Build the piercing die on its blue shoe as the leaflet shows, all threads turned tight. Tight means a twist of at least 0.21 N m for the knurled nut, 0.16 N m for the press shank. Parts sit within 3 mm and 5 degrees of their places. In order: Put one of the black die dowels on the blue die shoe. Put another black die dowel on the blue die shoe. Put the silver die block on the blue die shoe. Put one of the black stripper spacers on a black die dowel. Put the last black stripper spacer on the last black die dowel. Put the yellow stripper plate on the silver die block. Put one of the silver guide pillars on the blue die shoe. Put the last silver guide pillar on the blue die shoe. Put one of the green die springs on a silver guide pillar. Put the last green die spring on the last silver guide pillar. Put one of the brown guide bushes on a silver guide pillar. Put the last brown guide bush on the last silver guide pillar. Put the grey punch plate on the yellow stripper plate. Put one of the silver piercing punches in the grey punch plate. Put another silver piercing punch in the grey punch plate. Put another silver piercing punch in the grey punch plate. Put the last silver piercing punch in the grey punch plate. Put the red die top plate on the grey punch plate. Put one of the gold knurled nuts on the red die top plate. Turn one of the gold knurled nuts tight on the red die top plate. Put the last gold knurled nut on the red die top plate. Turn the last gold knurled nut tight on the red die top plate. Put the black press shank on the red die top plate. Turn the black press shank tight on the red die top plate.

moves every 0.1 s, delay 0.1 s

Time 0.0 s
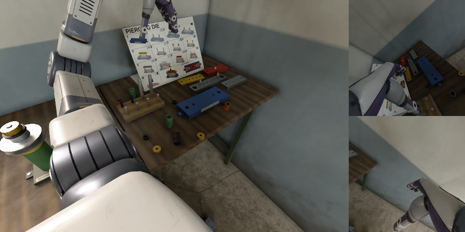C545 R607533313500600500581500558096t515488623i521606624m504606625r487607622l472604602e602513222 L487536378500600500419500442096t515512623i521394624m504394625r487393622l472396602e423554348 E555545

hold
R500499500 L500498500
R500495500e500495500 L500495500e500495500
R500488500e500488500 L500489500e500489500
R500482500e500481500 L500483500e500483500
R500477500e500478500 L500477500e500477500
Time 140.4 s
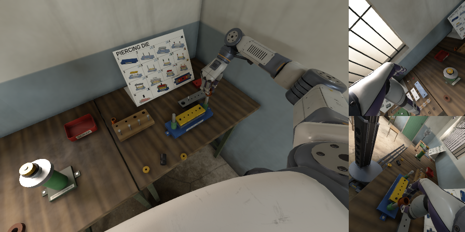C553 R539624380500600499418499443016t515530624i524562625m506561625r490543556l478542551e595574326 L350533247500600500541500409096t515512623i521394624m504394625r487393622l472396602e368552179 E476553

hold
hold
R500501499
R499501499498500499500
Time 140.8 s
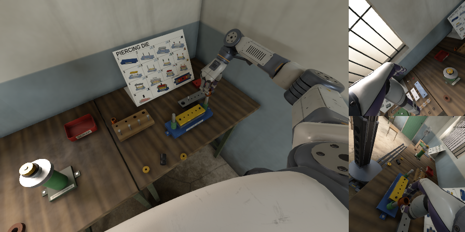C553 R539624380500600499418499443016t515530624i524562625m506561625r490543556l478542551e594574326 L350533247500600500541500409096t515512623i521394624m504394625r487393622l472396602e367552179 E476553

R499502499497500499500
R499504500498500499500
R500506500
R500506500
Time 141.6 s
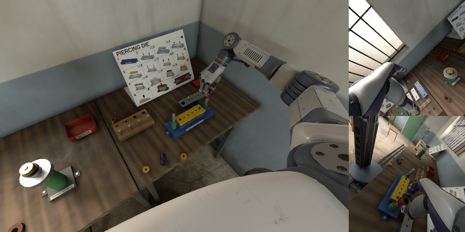C553 R539628380501600497418499443016t515530624i524562625m506561625r490543556l478542551e592576327 L350533247500600500541500409096t515512623i521394624m504394625r487393622l472396602e367552179 E476553

hold
hold
R500505500
R499511499
R499518499
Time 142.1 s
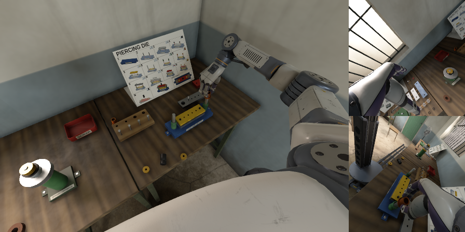C553 R539629380501600497418499443016t515530624i524562625m506561625r490543556l478542551e592576327 L350533247500600500541500409096t515512623i521394624m504394625r487393622l472396602e367552179 E476553

R499521500
R500521500
R500519500
R500512500
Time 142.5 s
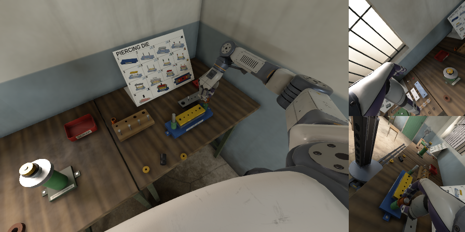C553 R539636379501600497418499443016t515530624i524562625m506561625r490543556l478542551e591579327 L350533247500600500541500409096t515512623i521394624m504394625r487393622l472396602e367552179 E476553

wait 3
Rt501506499i500497499m500498499
Rt500501500i500500501m500499500
Rt500498500i500502500m500502500
Rt500496500i500504500m500504500
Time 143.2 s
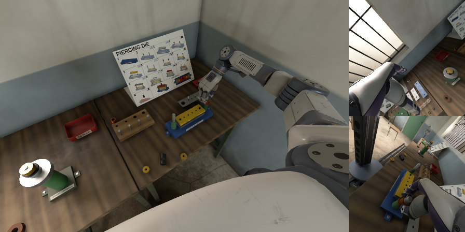C553 R539639380501600497418499443018t516529624i524563626m506562625r490543556l478542551e590580327 L350533247500600500541500409096t515512623i521394624m504394625r487393622l472396602e367552179 E476553

Rt500490500i500511499m500512500r500499502l500499502
R500500500m500511500r500496504l500499504
Rr500499505l500499503
Rr500499503l501499505
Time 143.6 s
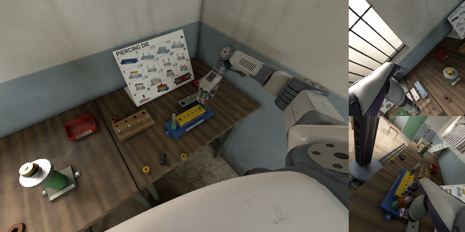C553 R539639380501600497418499443038t515520624i524573625m506573625r490541559l478540554e590580327 L350533247500600500541500409096t515512623i521394624m504394625r487393622l472396602e367552179 E476553

Rr500501504
Rl501499503
Rr500500503l500500502
hold
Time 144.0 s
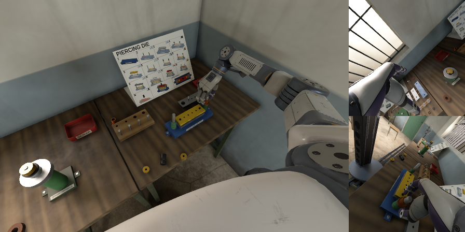C553 R539639380501600497418499443040t515519624i524574625m506574625r490541564l479539559e590580327 L350533247500600500541500409096t515512623i521394624m504394625r487393622l472396602e367552179 E476553

R500499500r500500502l500500501
Rr500499501
R500491500r500499501
R500477500e506489501
R497461500e507483503
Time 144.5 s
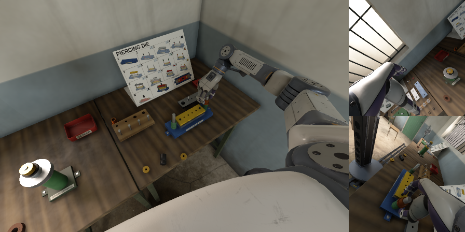C553 R539637380501600497418499443040t515519624i524574625m506574625r490540566l478539560e590580326 L350533247500600500541500409096t515512623i521394624m504394625r487393622l472396602e367552179 E476553

R491451498500501500500
R476457496500503500500
R458476494500505500500
R444496493500507500500
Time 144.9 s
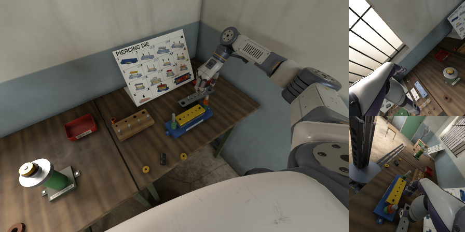C553 R533621379501600498417499445040t515519624i524574625m506574625r490540566l478539560e592574328 L350533247500600500541500409096t515512623i521394624m504394625r487393622l472396602e367551179 E476553

R439508493500508500500
R439513492500508500500
R440514491500508500500e474510509
R440513491501508501500e472509509
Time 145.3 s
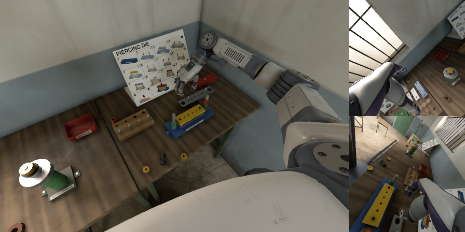C553 R510624375501600497412500453040t515519624i524574625m506574625r490540566l478539560e584577331 L350533247500600500541500409096t515512623i521394624m504394625r487393622l472396602e367551179 E476553

R440512492501508501500e470508509
R440513492501507501500
R440513492501507500500
R439513492501508500500
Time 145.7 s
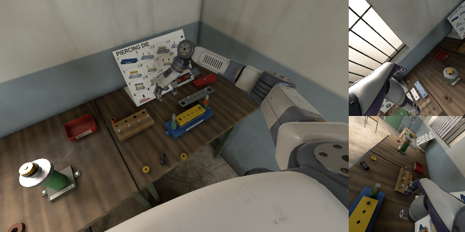C553 R487629372501600498407500462040t515519624i524574625m506574625r490540566l478539560e572581334 L350533247500600500541500409096t515512623i521394624m504394625r487393622l472396602e367551179 E476553

R440513492501508501500
R440513491501508501500
R440513491501508501500
R440513492501508500500e454503500
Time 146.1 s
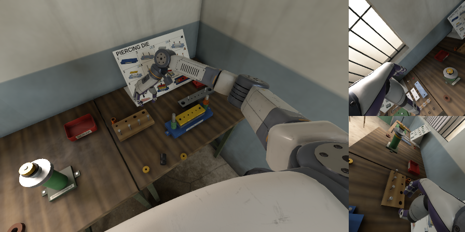C553 R464634369500600498404500473040t515519624i524574625m506574625r490540566l478539560e556585336 L350533247500600500541500409096t515512623i521394624m504394625r487393622l472396602e367551179 E476553

R440514492501507500500e452501498
R440513492501507500500
R440513492501508501500
R442516492501508501500
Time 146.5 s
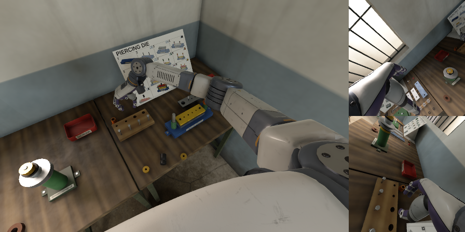C553 R440639366501600499402500482040t515519624i524574625m506574625r490540566l478539560e537586335 L350533247500600500541500409096t515512623i521394624m504394625r487393622l472396602e367551179 E476553

R446522493501507500500
R457527494501505500500
R475531497501503500500
R491526499
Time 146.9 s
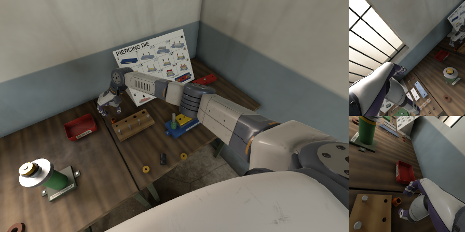C553 R422647363500600499400500490040t515519624i524574625m506574625r490540566l478539560e516586329 L350533247500600500541500409096t515512623i521394624m504394625r487393622l472396602e368551179 E476553

R499515501
hold
hold
hold
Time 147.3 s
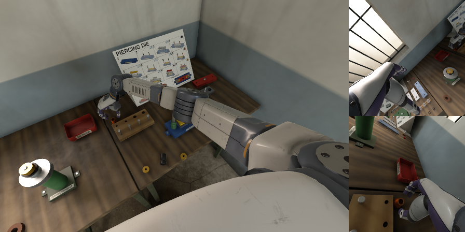C553 R420652363500600499400500491040t515519624i524574625m506574625r490540566l478539560e511588325 L350533247500600500541500409096t515512623i521394624m504394625r487393622l472396602e367551179 E476553

R500507500t500503500i500497500m500497500
R500514500t500505499i500499500m500498500e496499496
R500518499t500503500i500498500m500498500e493499495
R500515500t500504500m500499500e492499495
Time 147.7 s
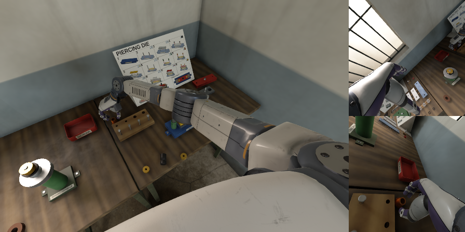C553 R420656363500600499400500491035t516522624i524573625m506572625r490540566l478539560e510588324 L350533247500600500541500409096t515512623i521394624m504394625r487393622l472396602e367551179 E476553

R500510500t499499500i500501500m500501500
Rt500503500i500499500m500498500l501500499
Rt500499500m500499500l501500500
R500500501501501500500t500499500
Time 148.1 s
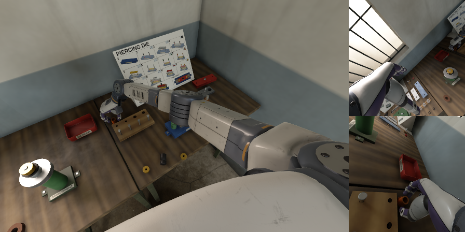C553 R420659363500600500400500491033t515524624i524572625m506571625r490540566l479539559e507588323 L350533247500600500541500409096t515512623i521394624m504394625r487393622l472396602e367551179 E476553

hold
R500500500
hold
hold
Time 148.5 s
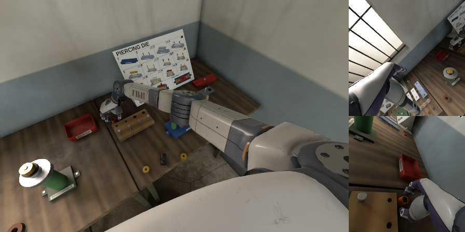C553 R420659363500600500400500492034t515522624i524571625m506571625r490540566l479539560e508588323 L350533247500600500541500409096t515512623i521394624m504394625r487393622l472396602e367551179 E476553

Rt500504500i500496500m500496500
hold
Rt500504500i500496500m500495500
Rt500504500i500496500m500495500
Rt500504500i500496500m500496500
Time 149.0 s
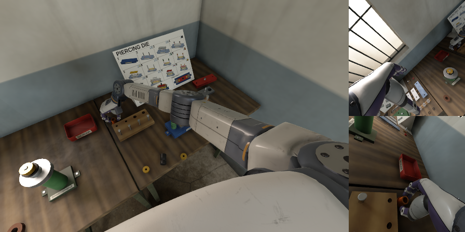C553 R420659363500600500400500492026t515526624i524567625m506567625r490540566l479539560e508588323 L350533247500600500541500409096t515512623i521394624m504394625r487393622l472396602e367551179 E476553

Rt500504500i500496500m500495500
Rt500504500i500501500m500495500
Rt500499500m500495500
Rm500495500
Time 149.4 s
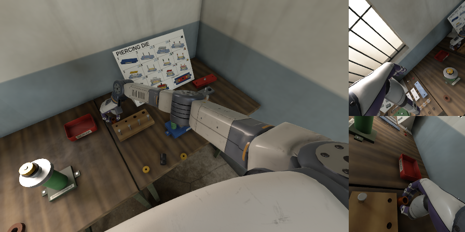C553 R420659363500600500400500492018t515529625i524565625m506560625r490540566l479539560e508588323 L350533247500600500541500409096t515512623i521394624m504394625r487393622l472396602e367551179 E476553

Rt500504499i499498500m500499499
Rt500508498i499496499m500499498r500501498l500500498
Rt500506499m500501500r500500497
R500492500r500500497l500500497
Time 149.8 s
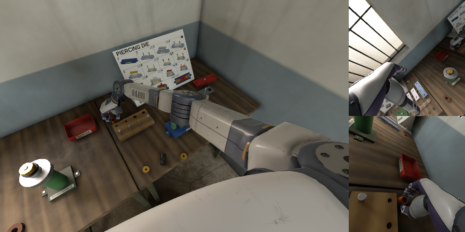C553 R420659363500600500400500492015t515531624i524565625m506557624r490540565l479539559e508588323 L350533247500600500541500409096t515512623i521394624m504394625r487393622l472396602e367551179 E476553

R500479500r500500497
R500462501t501504499m500499499l500500498
R501450500r500501498l500501498
R502443499t501505499i500496499r500501498e520477520
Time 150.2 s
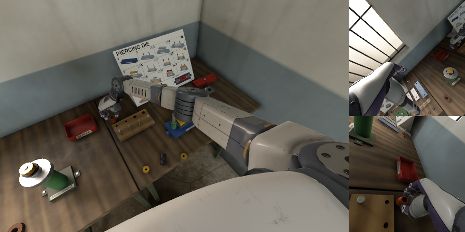C553 R420652363500600501400500492015t515532624i524565625m506558625r490540562l479539556e512587326 L350533247500600500541500409096t515512623i521394624m504394625r487393622l472396602e367551179 E476553

R505442499t501506499m500499500r500501498l500501498e520475519
R514446498499501500500t502507498i499495499m500498499r500501497l500501498e527478519
R527453496499503500500t502508498i499494499l500501498e540485519
R540465494499505500500t502509497i499493498m500498499r499501498l500501498e552489518
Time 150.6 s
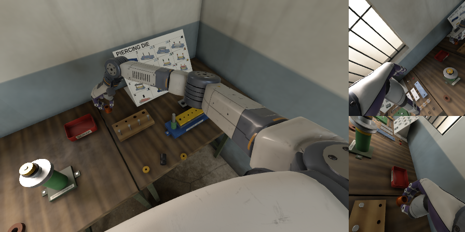C553 R422631363500600501400500492013t515533624i524565625m506557624r490541559l478541553e521578334 L350533247500600500541500409096t515512623i521394624m504394625r487393622l472396602e368552179 E476553

R551479493499506500500i499492498r499501498
R557489492499507500500
R559497491499508500500i499492498r500501499
R558499491500508500500
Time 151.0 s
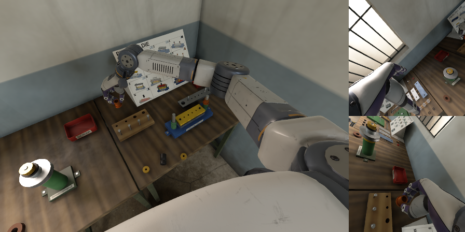C553 R440621360500600500400500500012t515534623i524565625m506555623r490543556l478542552e542576339 L350533247500600500541500409096t515512623i521394624m504394625r487393622l472396602e367552179 E476553

R558500491500507499500
R558499491499507499500
R558500491499507500500e558494487
R558500492499507500500e558491484
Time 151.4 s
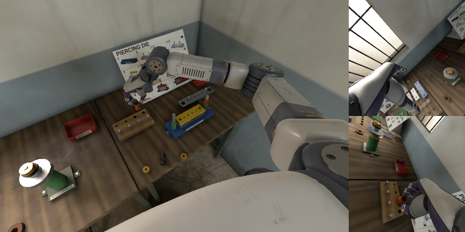C553 R462620357500600501401500510011t515534623i524565625m506555623r490543556l478542551e566576338 L350533247500600500541500409096t515512623i521394624m504394625r487393622l472396602e367552179 E476553

R559500491499507500500
R558499491499507499500
R556499491500507499500
R546504493500506500500
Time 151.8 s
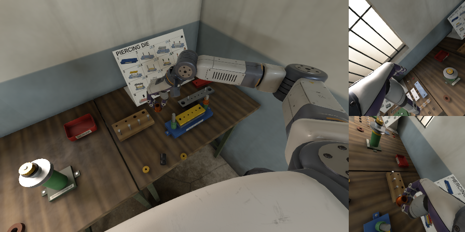C553 R485620353500600500402499520011t515534623i524565625m506555623r490543556l478542551e589572330 L350533247500600500541500409096t515512623i521394624m504394625r487393622l472396602e367551179 E476553

R531513495500504500500
R516515498
R505510500499501499500t502508498i498491497l500500499
hold
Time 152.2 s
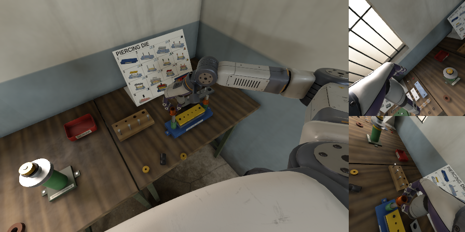C553 R498623351500600501403499526011t515534623i524565625m506555623r490543556l478542551e600570323 L350533247500600500541500409096t515512623i521394624m504394625r487393622l472396602e367551179 E476553

hold
hold
R501500500
R501501503497500502500
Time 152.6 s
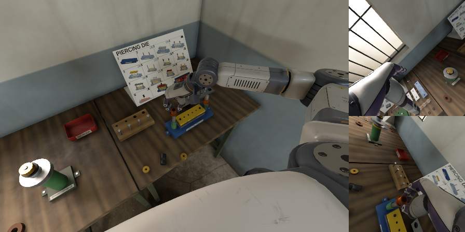C553 R499624351500600500404500526012t515533624i524564625m506555623r490543556l478542551e601570323 L350533247500600500541500409096t515512623i521394624m504394625r487393622l472396602e367551179 E476553

R501502505493500504500
R500503505
R500505502
R500506500
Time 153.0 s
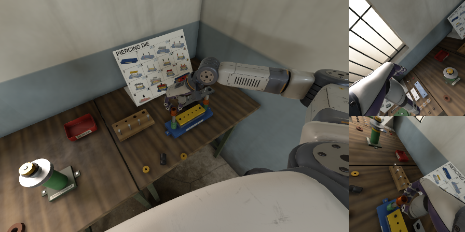C553 R499625352497600494404499526012t515533624i524564625m506555623r490543556l478542551e601571322 L350533247500600500541500409096t515512623i521394624m504394625r487393622l472396602e367551179 E476553

R500506500
R500506500i499492498m500500501
R500506500
hold
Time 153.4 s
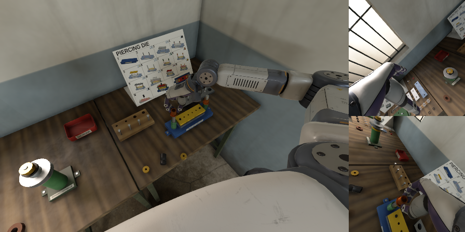C553 R499627353497600494404498526012t515533624i524564625m506555623r490543556l478542551e600571323 L350533247500600500541500409096t515512623i521394624m504394625r487393622l472396602e367551179 E476553

hold
hold
R500509499
R500519499
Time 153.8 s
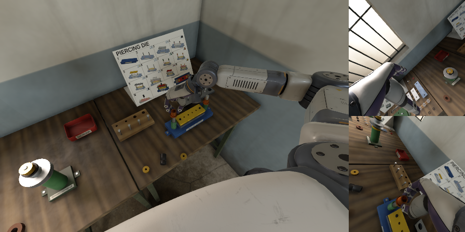C553 R499628353497600494404498526012t515533624i524565625m506555624r490543556l478542551e600572322 L350533247500600500541500409096t515512623i521394624m504394625r487393622l472396602e367551179 E476553

R500528499
R500528500
R500520500
hold
